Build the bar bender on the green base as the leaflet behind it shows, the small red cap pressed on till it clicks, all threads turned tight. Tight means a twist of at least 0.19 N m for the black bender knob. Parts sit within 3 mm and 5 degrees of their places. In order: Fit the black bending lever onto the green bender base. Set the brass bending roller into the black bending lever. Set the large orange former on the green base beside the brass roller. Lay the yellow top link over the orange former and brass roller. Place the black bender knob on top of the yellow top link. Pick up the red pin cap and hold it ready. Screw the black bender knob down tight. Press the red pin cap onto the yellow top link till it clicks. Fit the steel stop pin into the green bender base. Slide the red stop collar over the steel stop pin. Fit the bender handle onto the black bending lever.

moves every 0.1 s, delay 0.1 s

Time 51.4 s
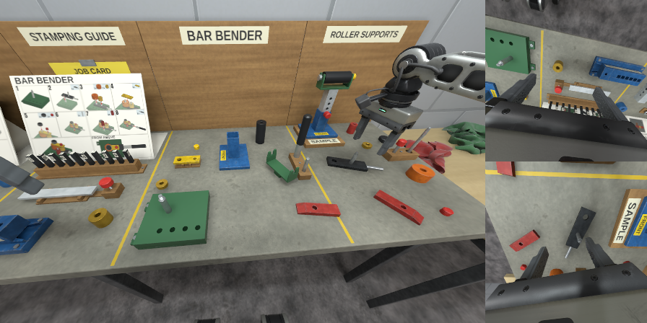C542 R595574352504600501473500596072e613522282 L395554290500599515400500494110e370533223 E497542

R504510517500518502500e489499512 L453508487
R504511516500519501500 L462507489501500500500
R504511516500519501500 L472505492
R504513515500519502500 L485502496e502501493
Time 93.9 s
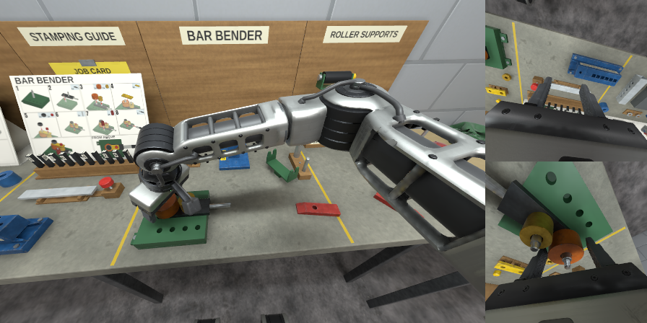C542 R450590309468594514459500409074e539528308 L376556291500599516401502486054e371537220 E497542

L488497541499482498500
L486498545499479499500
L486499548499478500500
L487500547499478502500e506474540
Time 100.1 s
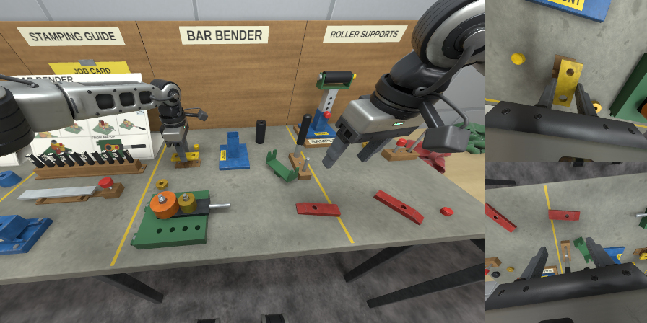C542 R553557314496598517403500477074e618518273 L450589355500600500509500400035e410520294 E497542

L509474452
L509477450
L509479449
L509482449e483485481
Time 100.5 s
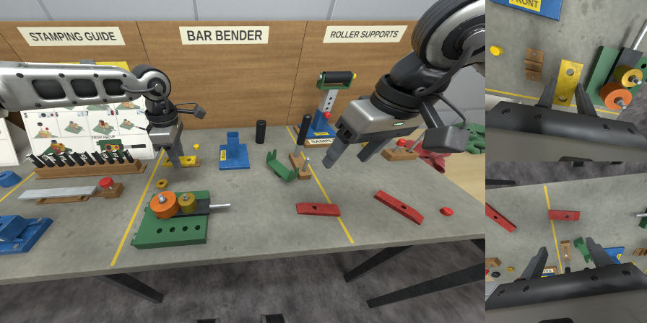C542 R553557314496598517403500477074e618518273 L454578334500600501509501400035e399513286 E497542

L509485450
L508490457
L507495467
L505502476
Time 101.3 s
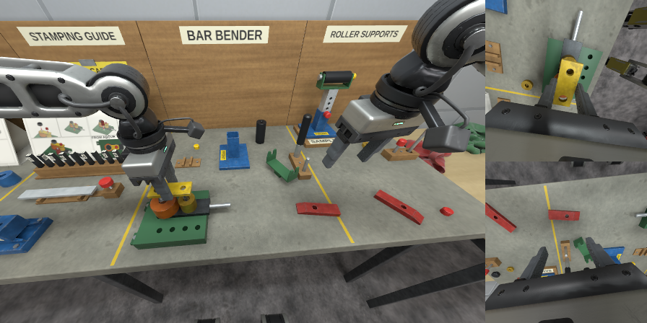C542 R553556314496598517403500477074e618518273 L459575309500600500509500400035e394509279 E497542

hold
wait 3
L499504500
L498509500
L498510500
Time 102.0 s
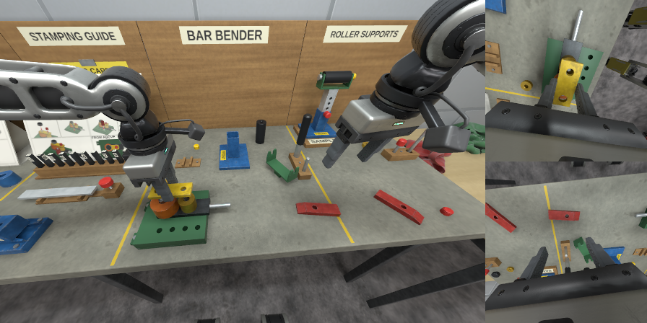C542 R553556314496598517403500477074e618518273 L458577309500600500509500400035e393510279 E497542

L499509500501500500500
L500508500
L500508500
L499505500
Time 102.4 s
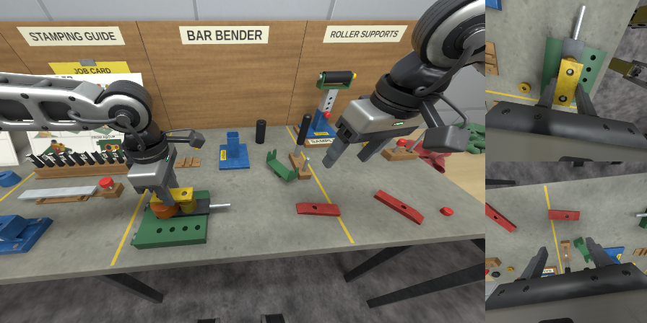C542 R553556314496598517403500477074e618518273 L458581309500600501509501400035e393512280 E497542

L498502500
L499500499
L501500498
L502501499
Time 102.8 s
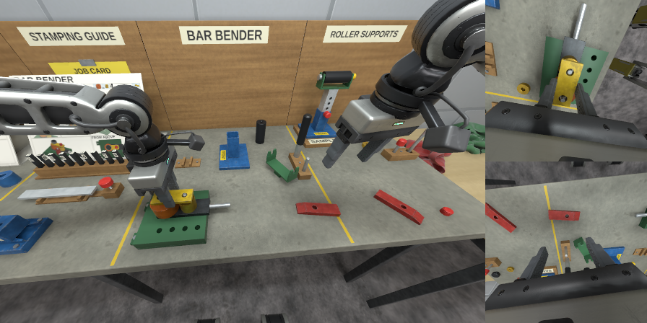C542 R553556314496598517403500477074e618518273 L458581309501600501510501400035e393512280 E497542

L503501501
L501500502
L500500502e501497500
L499500501
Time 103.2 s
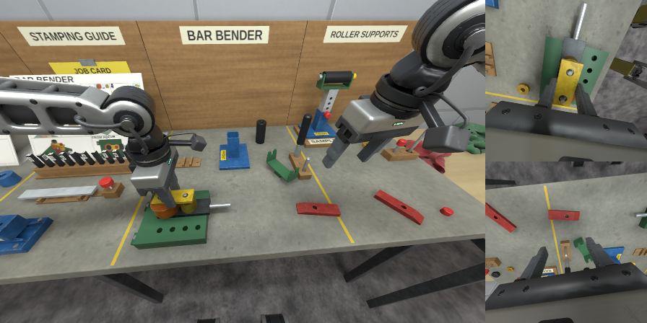C542 R553556314496598517403500477074e618518273 L458582309500600500509500400035e393512280 E497542

L499501500
L499503500
L501504500
L501503500
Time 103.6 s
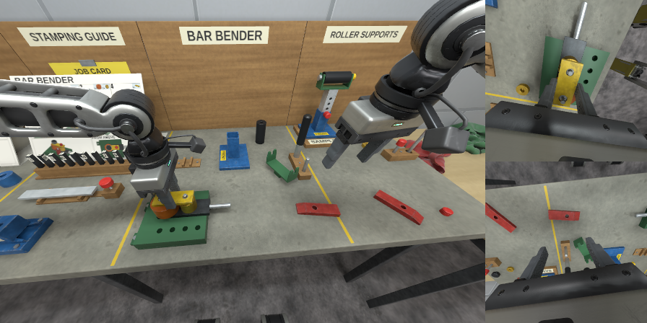C542 R553557314496598517403500477074e618518273 L458583309500600501509501400035e393513280 E497542

hold
hold
L500500500500500500515
hold
hold
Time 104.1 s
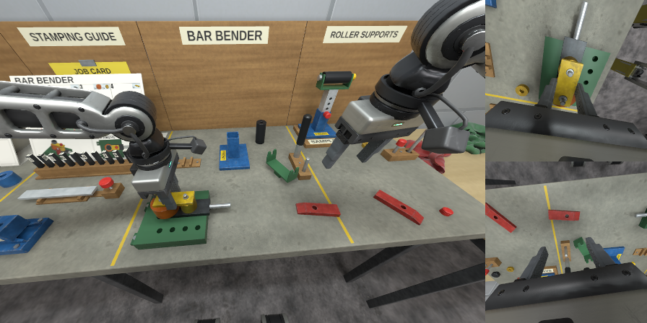C542 R553557314496598517403500477074e618518273 L458584309500600501509501400051e393513281 E497542

hold
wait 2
L500490500
L500480500
L499480500500505501500
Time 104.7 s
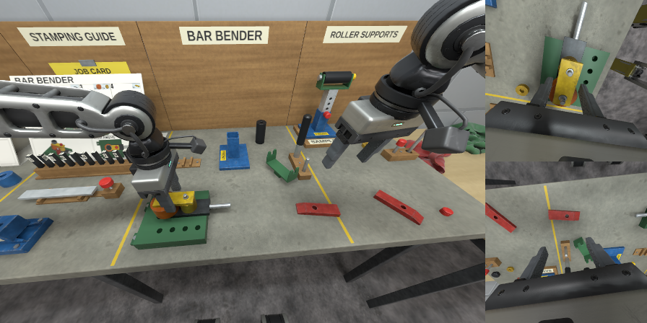C542 R553557314496598517403500477074e618518273 L458581309500600501509501400050e393511280 E497542

L499487500500511502500
L499490500500515503500
L499490500500517503500
L498490500500518503500
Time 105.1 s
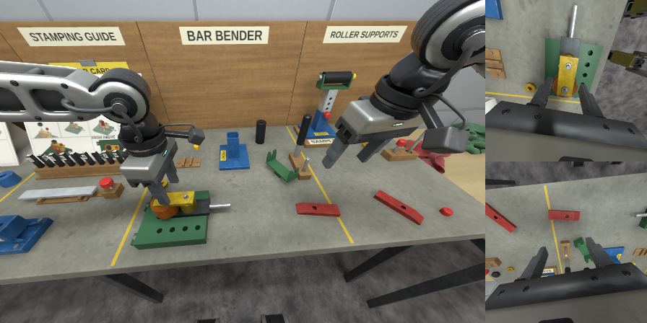C542 R553557314496598517403500477074e618518273 L458575309497600501492501400050e394509280 E497542

L497490500500518503500
L497490500501518503500e502493498
L497491501501517503500
L497491500501517503500
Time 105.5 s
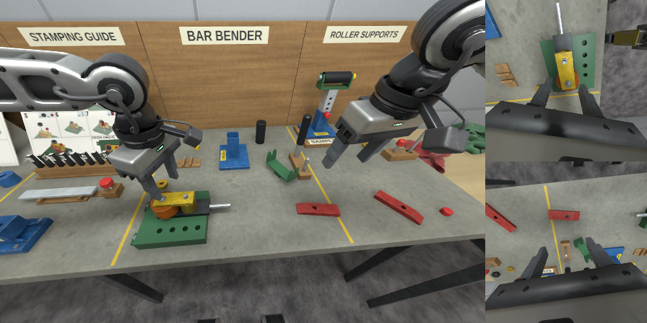C542 R553557314496598517403500477074e618518273 L456570309493600503465501406050e394507279 E497542

L497490501501517503500
L496490501501518503500
L496491501501518502500
L496491500502517502500
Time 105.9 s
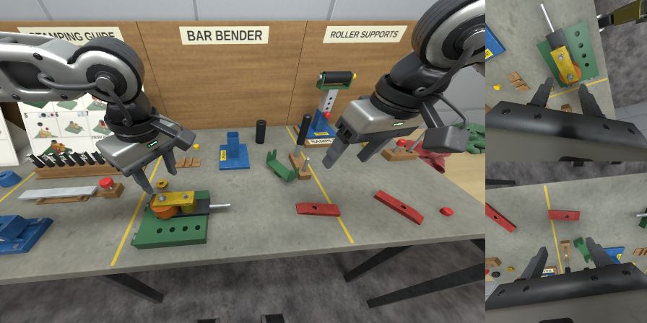C542 R553557314496598517403500477074e618518273 L455566309491599507442500419050e393506278 E497542

L496491500502517502500
L496491501502517502500
L496492501502516502500
L497492501502512502500e496496494
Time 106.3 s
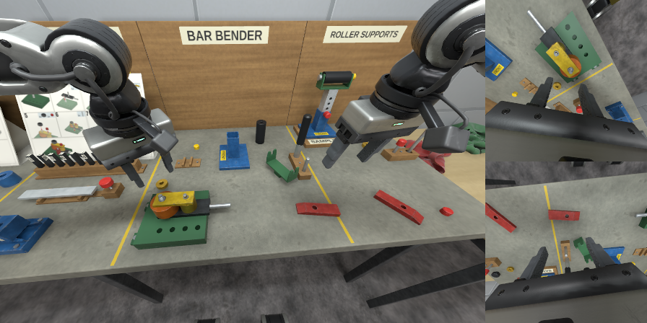C542 R553557314496598517403500477074e618518273 L453562310490599512423500436050e392506275 E497542

L497494500501508501500e498496495
L498497500500504500500
L499499500500502500500
hold
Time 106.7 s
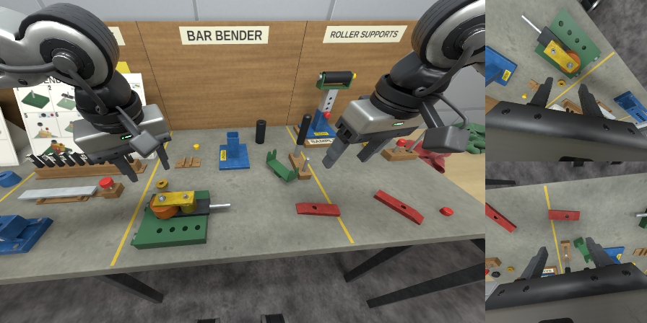C542 R553557314496598517403500477074e618518273 L452560310491598515417500445050e391505274 E497542

hold
B499500498
B496500492
B492500483
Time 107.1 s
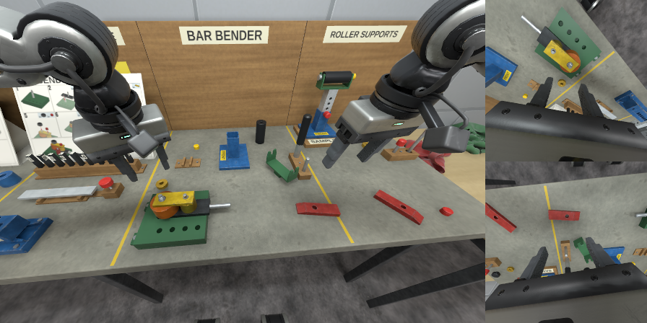C542 R553557314496598517403500477074e619518272 L452560310491598515416500445050e391505274 E497542

B488500473
R501500499 L501500500 B483501464
B479501456
B476501449
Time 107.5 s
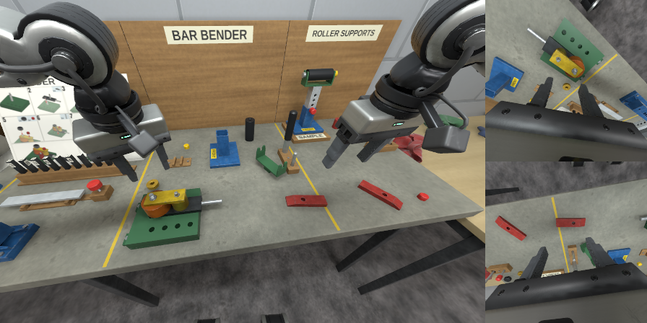C542 R553557314496598517403500477074e619518269 L452560310491598515416500445050e392505275 E497542

B473501442
R501500500 L501499500 B470502435
B468502430
B466502426
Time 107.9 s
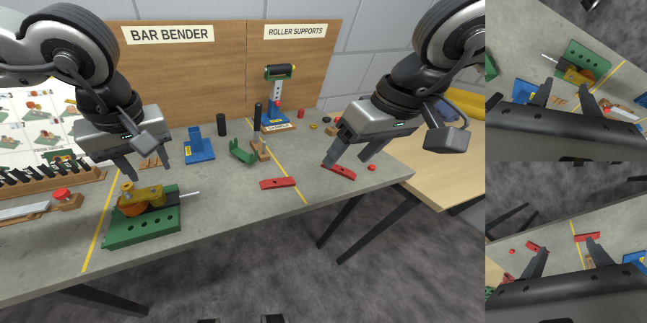C542 R553557314496598517403500477074e620518268 L453560310490598515416500445050e393505275 E497542

B464503423
B463503420
B463503419
R500500499500501500500 B462503418
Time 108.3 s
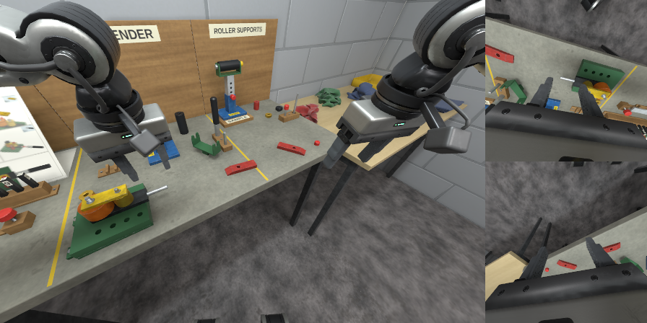C542 R553557314496598517403500477074e620518267 L453560310490598515416500445050e393505276 E497542

B463503419
B464503421
B465502425
B467502429
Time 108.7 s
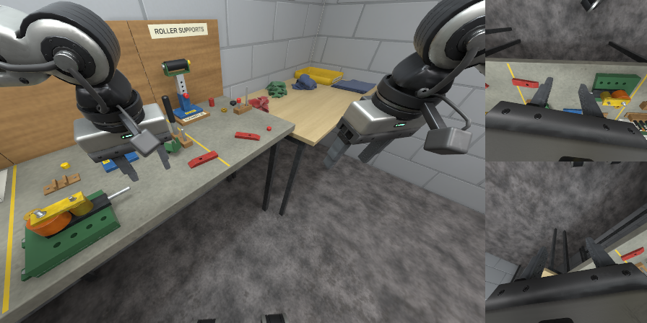C542 R553557314496598517402500478074e620518267 L453560310490598515416500445050e393505275 E497542

L500500500 B469502433
R499500501 B472502439
B475501446
B479501454
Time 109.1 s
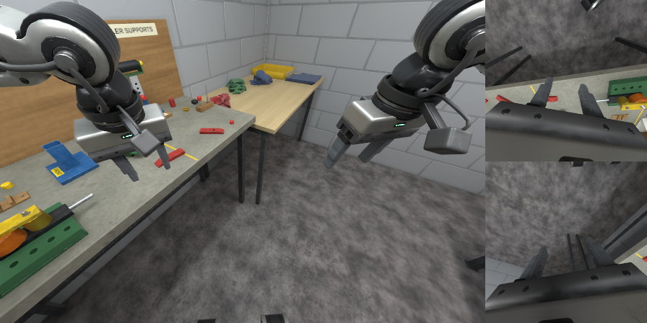C542 R553557314496598517402500478074e620518270 L453560310490598515416500445050e392505275 E497542

B482501461
L499501500 B486500469
B490500479
R500500501500499500500 L499500500 B495500488
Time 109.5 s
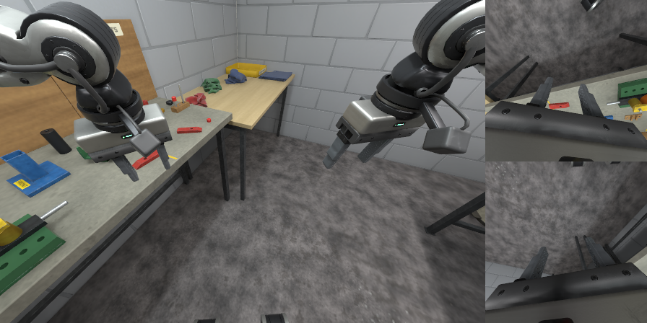C542 R553557314496598517402500478074e619518273 L453560310490598515416500445050e391505275 E497542

R498500501
B505500500
B513500502
B521500502
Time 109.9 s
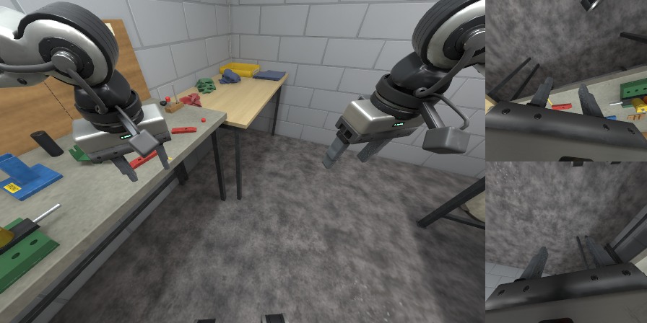C542 R553556314496598518403500477074e618518275 L452560310490598515416500445050e391505275 E497542

B528500502
B534500502
B541500503
B547500504
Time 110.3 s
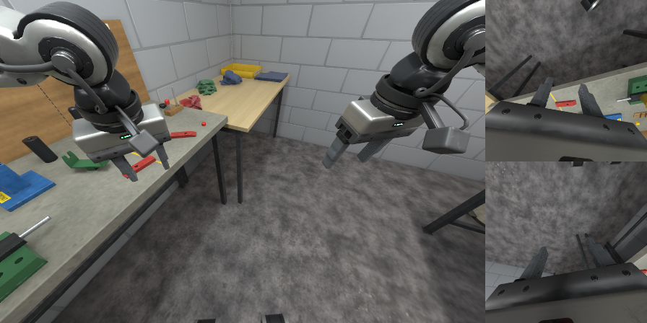C542 R553556314496598517403500477074e618518276 L452560310491598515416500445050e391505277 E497542

B552500504
B557500504
B562500505
B565500505
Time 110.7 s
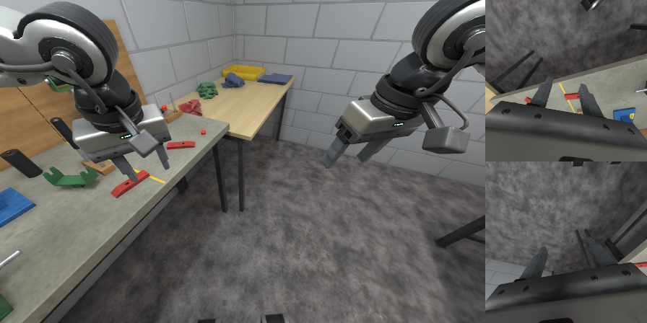C542 R553556314496598517403500477074e618518277 L452560310491598515416500445050e390505278 E497542

B568501505
B570501505
B571500506
B571500506
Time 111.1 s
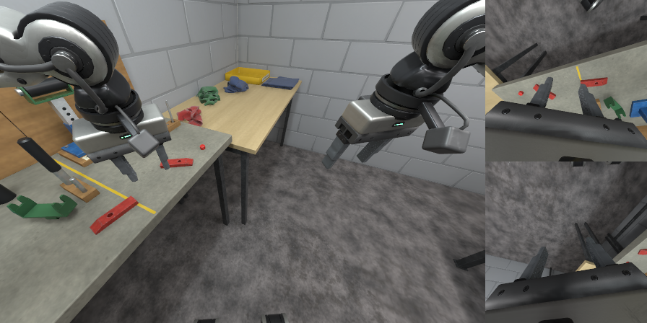C542 R553557314496598517403500477074e618518277 L452560310491598515416500445050e391505278 E497542

R501500500 B571500505
B571501505
B569501505
B566500505
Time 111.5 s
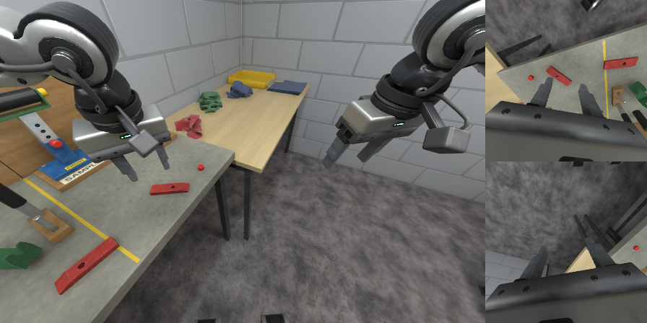C542 R553557314496598517403500477074e618518277 L452560310490598515416500445050e390505277 E497542

B562500505
B558500505
B553500504
B548500503
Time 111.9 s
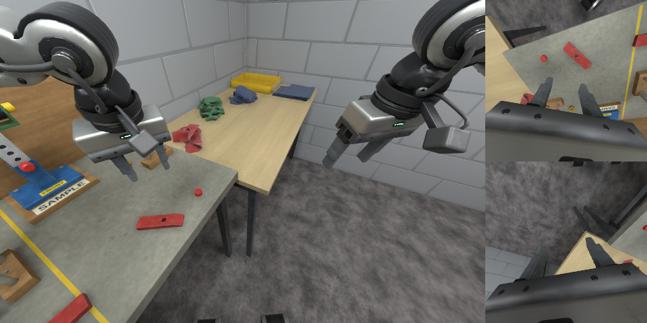C542 R553557314496598517403500477074e618518276 L452560310491598515416500445050e391505276 E497542

B543500503
B537500503
B529500503
B522500502
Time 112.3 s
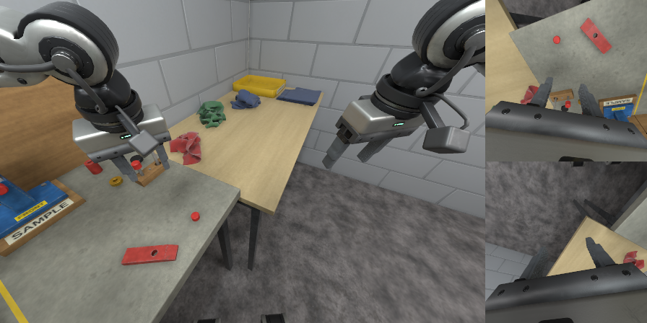C542 R553557314496598517403500477074e618518274 L452560310491598515416500445050e391505275 E497542

B515500501
B508500500
hold
hold
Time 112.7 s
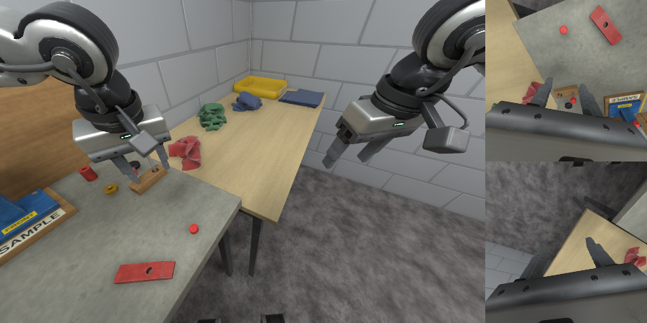C542 R553557314496598517403500477074e618518273 L452560310491598515416500445050e391505274 E497542

hold
hold
L499500501500500500518
L493496507499501500500
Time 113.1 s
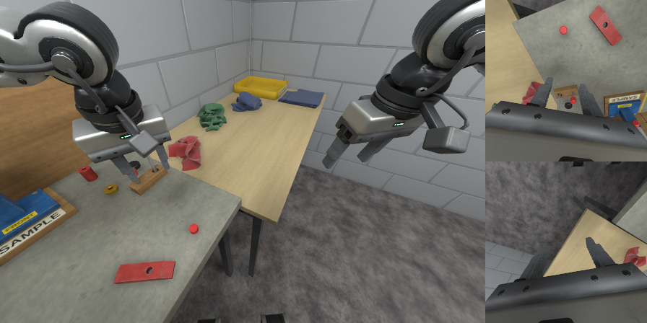C542 R553557314496598517403500477074e618518273 L452560310491598515416500445051e391505274 E497542

L484493514499502499500
L476490523498503499500
L469489529498504499500
L465490532498504499500
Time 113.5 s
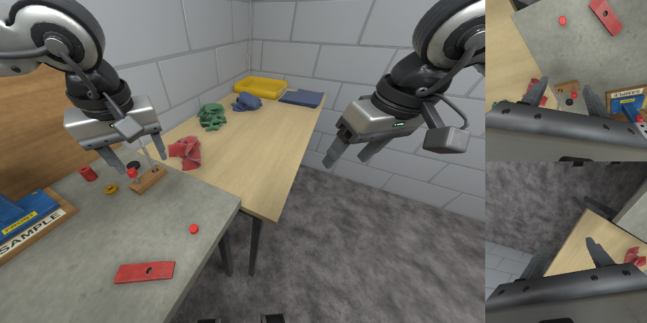C542 R553557314496598517403500477074e618518273 L444556317492599513414500448068e387507271 E497542

L464492533498504499500
L464495534497504499500
L464498535497505499500e502502504
L463503535498505499500
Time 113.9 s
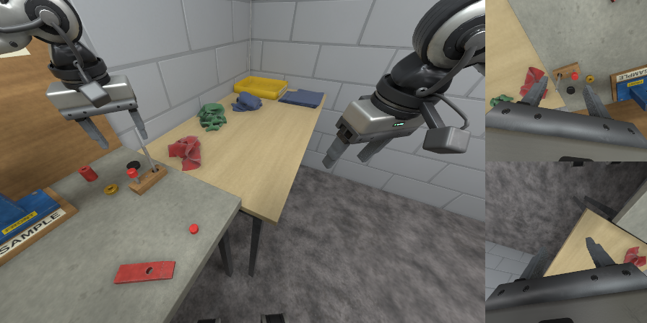C542 R553557314496598517403500477074e618518273 L429554332495599509411500454068e387510272 E497542

L464508534498505499500
L466516532498504499500
L468523531498504499500
L472531527498505500500
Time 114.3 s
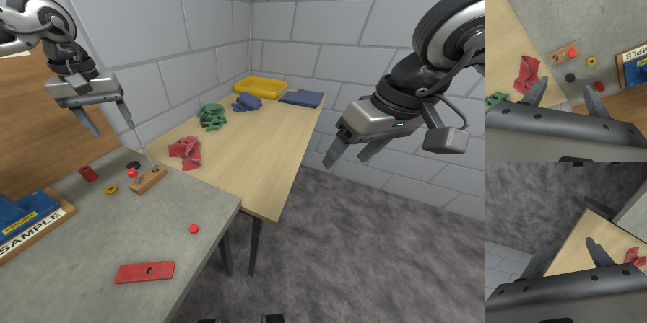C542 R553557314496598517403500477074e618518273 L413558346498600505409500460068e390514277 E497542

L478538522498505500500
L484541516498504500500
L489540510498504499500
L494533506
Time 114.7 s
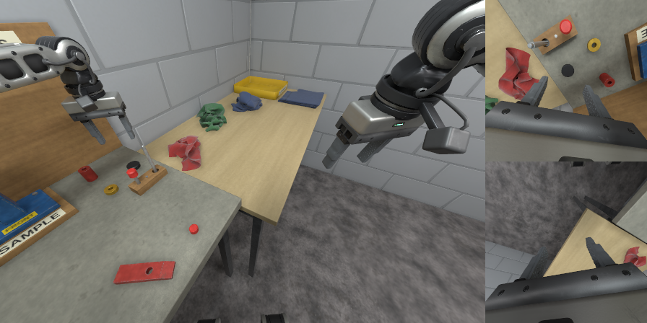C542 R553557314496598517403500477074e618518273 L404574354499600502406500466068e393521283 E497542

L497527503499502500500
L499522501
L500519501500501500500
L500511501500501500500
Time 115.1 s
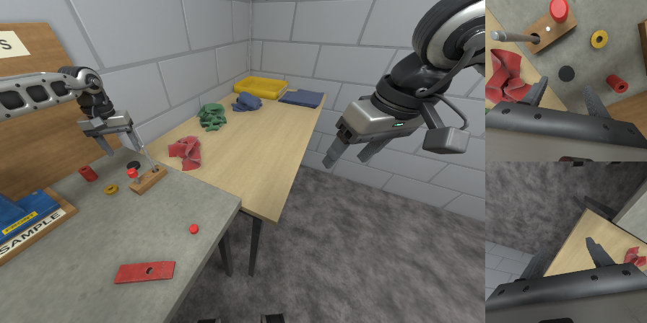C542 R553557314496598517403500477074e618518273 L403586355500600500405500469068e394526284 E497542

L500504500
hold
hold
hold
L500509500
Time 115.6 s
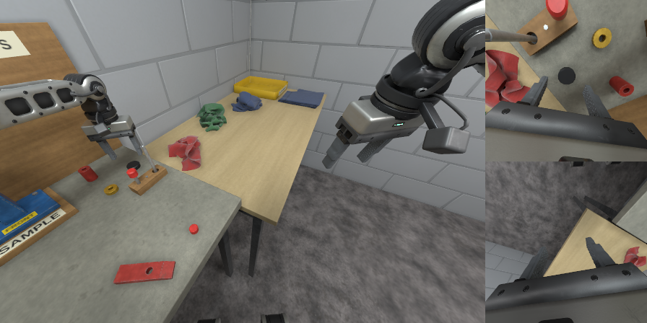C542 R553557314496598517403500477074e618518273 L403588355500600500405500469068e394526284 E497542

L500519500
L499525500
L499524500e502508502
L500521500e502505501
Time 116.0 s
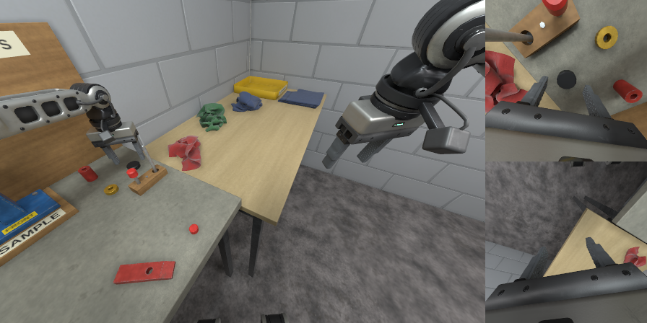C542 R553557314496598517403500477074e618518273 L402596355500600500405500469068e395530285 E497542

L500515500
L500508500
hold
hold
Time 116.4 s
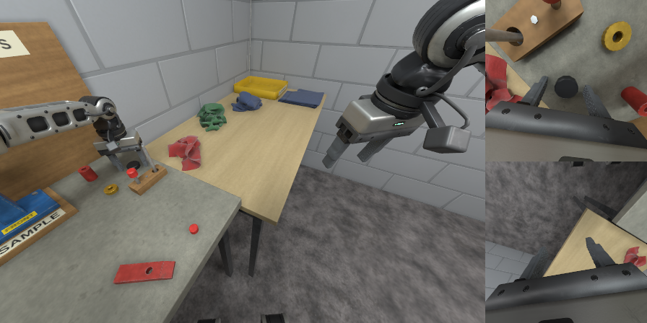C542 R553556314496598517403500477074e618518273 L402601355500600500405500469068e395531285 E497542

L500500500500500500460
L500500500500500500460
L500500500500500500460
L500500500500500500490
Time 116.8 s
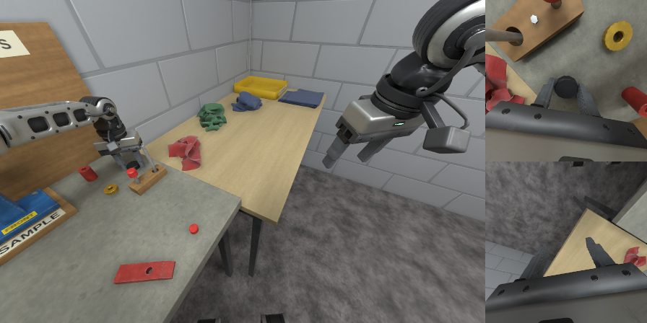C542 R553556314496598517403500477074e618518273 L402601355500600500405500469041e395531285 E497542

L500500500500500500490
L500500500500500500490
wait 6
R489503497501499500474 L500487499
R475507495501497500500 L500473498
R462511492502495501500 L499460496
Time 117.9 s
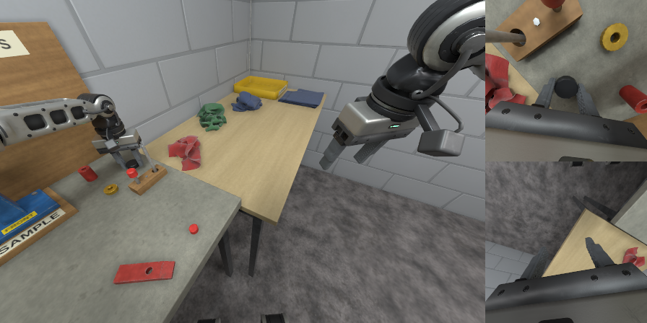C542 R548558313495598518403500475048e616517276 L402596355500600500405500469041e394529284 E497542

R454514490503494501500 L498452493
R450515489503494501500e469491533 L497448487
R449516489503494501500e463491534 L495448481
R448516489503494501500e458494534 L494451476
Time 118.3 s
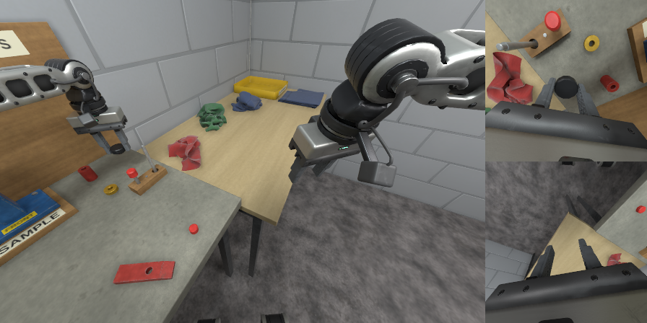C542 R530563309493597521405500468048e607515287 L401577351500600500405500469041e391522281 E497542

R448516488503494502500e454497532 L493454471
R449516489503494502500e451498528 L492458466
R449517489503494502500 L491461462
R449518489502493502500 L491466459
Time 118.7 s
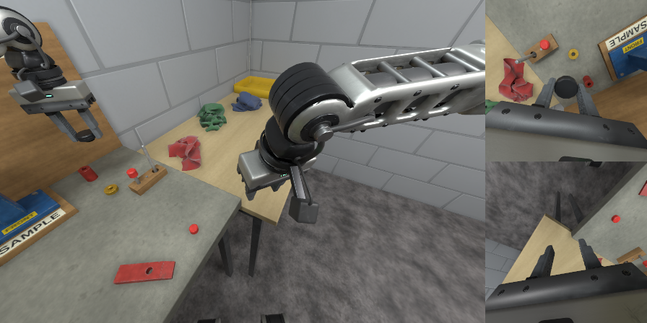C542 R504572303489596525409500459048e581513303 L398555335500600501405500469041e382514266 E497542

R449518490502493502500 L491471459
R449519490503494501500 L492478465
R451520490503494501500 L494486474
R456520492503494502500 L497494486
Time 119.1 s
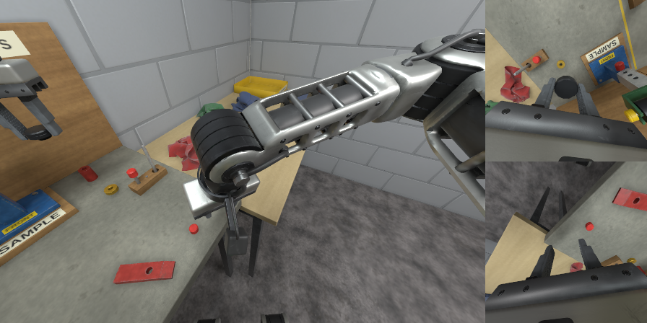C542 R482580299485595527413501450048e557517309 L395545321500600500405500469041e376515255 E497542

R464519495502495502500
R474517497
R483514499501499501500
R491508500501499501500
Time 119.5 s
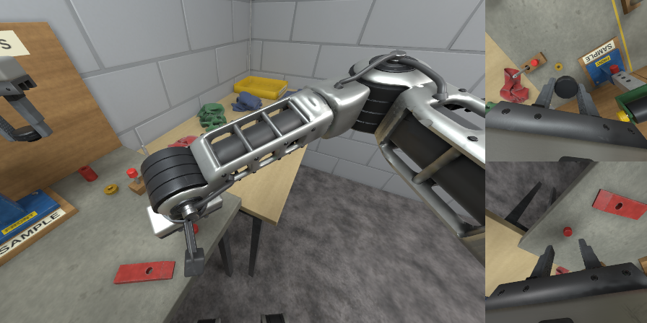C542 R470588297482594529416500446048e545521309 L394545319500600500405500469041e376515254 E497542

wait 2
R501500500
hold
R500500500
R500502500
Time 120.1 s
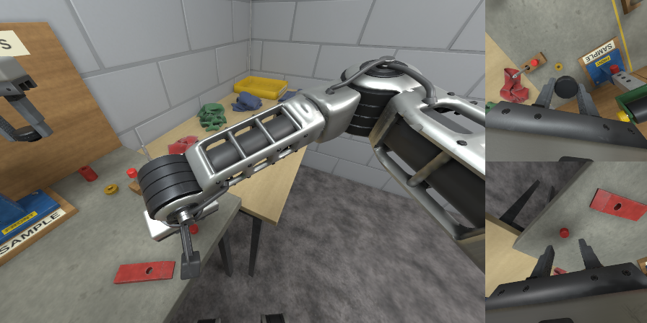C542 R469588297481594529416500446048e545522309 L394545319500600500405500469041e376515254 E497542

R500509501
R500517503
R499522504
R499522504
